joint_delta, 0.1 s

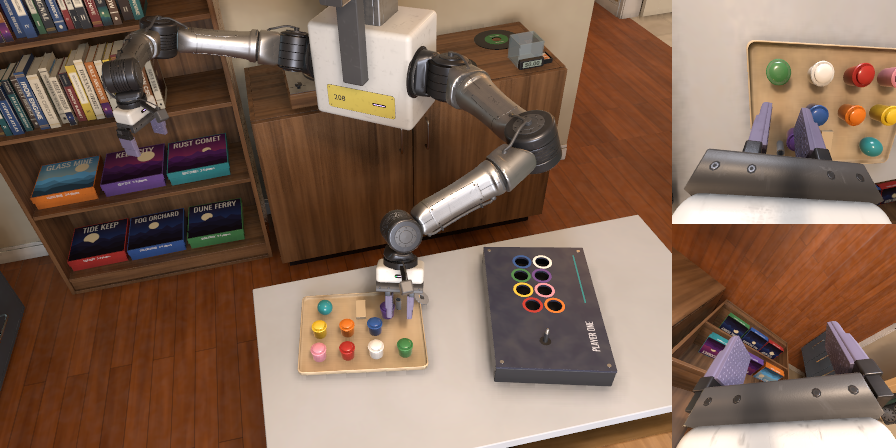R joints 115 56 -102 93 105 -97 122, 534 -360 1090, 1 2 -100, 100 7 2, 94. L joints 100 53 -115 95 -109 62 71, 614 363 895, 39 15 -91, 36 -93 0, 30. Torso joints 337. Base. Camera 1331 727 1860, -62 -43 -66, -50 86 -10

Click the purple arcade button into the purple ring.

L502492504536488515523500 B500500500
